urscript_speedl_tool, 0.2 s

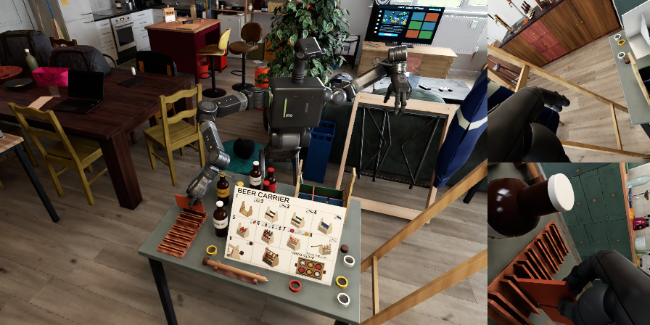R -206 860 904, -48 85 24, -30 10 -95, 2, tips 14 38 124, 23 55 126, 6 55 126, -10 43 56, -22 42 51. L 667 533 1179, 0 100 0, -6 0 100, 96, tips 15 12 123, 24 -105 124, 6 -106 125, -10 -40 66, -21 -39 60. Base. Camera 993, 1 59 81, 100 -1 0

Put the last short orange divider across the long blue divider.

speedl(in_tool([0.013, -0.010, -0.018, -0.05, -0.01, -0.07]), a=5) # right
rq_move(255) # right
set_thumb([0.000, 0.000, 0.000]) # right
set_index([0.000, 0.000, 0.000]) # right
set_middle([0.000, 0.000, 0.000]) # right
set_ring([0.000, 0.000, 0.000]) # right
set_little([0.000, 0.000, 0.000]) # right
speedl(in_tool([0.000, -0.002, 0.000, 0.00, 0.00, 0.00]), a=5) # left
rq_move(0) # left
set_thumb([0.000, 0.000, 0.000]) # left
set_index([0.000, 0.000, 0.000]) # left
set_middle([0.000, 0.000, 0.000]) # left
set_ring([0.000, 0.000, 0.000]) # left
set_little([0.000, 0.000, 0.000]) # left
set_base([0.000, 0.000, 0.00])
